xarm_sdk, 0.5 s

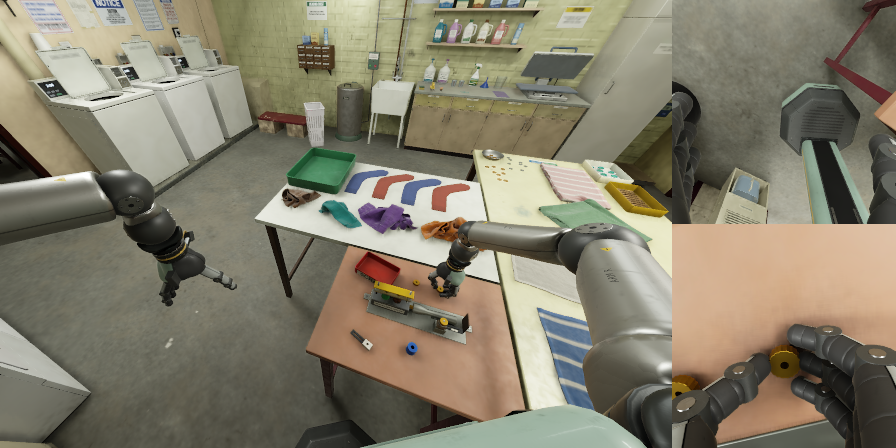R 528 -490 879, 0 0 -100, -68 -73 0, 18, tips 0 -18 144, 23 12 145, 0 18 146, -23 11 145. L 498 284 1132, 0 0 -100, 0 -100 0, 126, tips 0 76 145, 23 -74 147, 0 -74 147, -23 -74 147. Base. Camera 137 -14 1657, 72 -12 -69, -16 -99 0
right.set_servo_cartesian([528.3, -489.7, 878.7, -179.8, -0.1, -42.9])
right.set_gripper_position(123)
right.move_thumb(0.0, -18.4, 144.4)
right.move_index(23.0, 11.7, 144.6)
right.move_middle(0.0, 17.5, 146.5)
right.move_ring(-23.0, 11.4, 144.8)
left.set_servo_cartesian([498.3, 283.6, 1131.7, -180.0, 0.1, 0.0])
left.set_gripper_position(850)
left.move_thumb(0.0, 75.7, 144.9)
left.move_index(23.0, -74.1, 146.5)
left.move_middle(0.0, -74.1, 146.5)
left.move_ring(-23.0, -74.1, 146.5)
base.move(0.0, 0.0, 0.0)

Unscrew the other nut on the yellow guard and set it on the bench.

right.set_servo_cartesian([528.1, -489.5, 878.6, -179.8, -0.1, -42.7])
right.set_gripper_position(149)
right.move_thumb(0.0, -20.5, 144.9)
right.move_index(23.0, 13.2, 144.6)
right.move_middle(0.0, 19.8, 146.7)
right.move_ring(-23.0, 13.4, 144.8)
left.set_servo_cartesian([498.5, 283.5, 1131.7, -180.0, 0.1, 0.0])
